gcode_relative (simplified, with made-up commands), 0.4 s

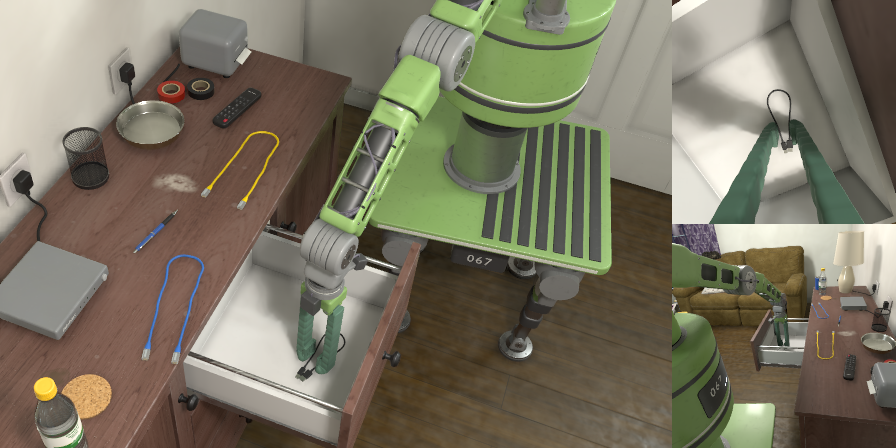R 308 690 22, 1 3 -100, -90 43 0, 23. Camera 166 1529 1336, 10 -67 -74, -97 -22 7

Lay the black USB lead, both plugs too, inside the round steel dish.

G91 G1 X0.2 Y-0.5 Z0.1 A0.0 B0.0 C0.0 S9.2
